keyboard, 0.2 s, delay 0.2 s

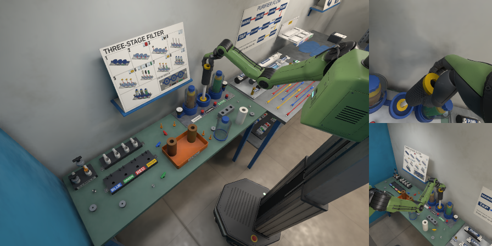R 176 707 1056, 0 100 0, -46 0 89, 49, tips 15 15 125, 25 78 125, 7 79 125, -10 42 56. Base. Camera 1010, 3 77 64, 100 -3 0

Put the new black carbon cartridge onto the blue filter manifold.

> f26 q1 x14
